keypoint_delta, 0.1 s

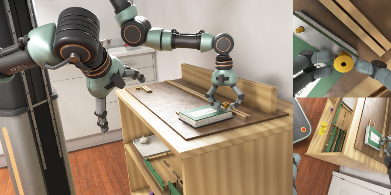R -78 180 610, 15 70 70, 58 -64 51, 126, tips 0 -75 146, 12 74 147, -12 74 147. L 256 340 937, 0 100 0, 84 0 -55, 30, tips 0 24 130, 12 -23 131, -12 -23 131. Base. Camera 390, -3 28 96, 100 10 0

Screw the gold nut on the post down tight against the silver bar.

L502500501496499503504499498t500498500i500502500m500502500 B500500500
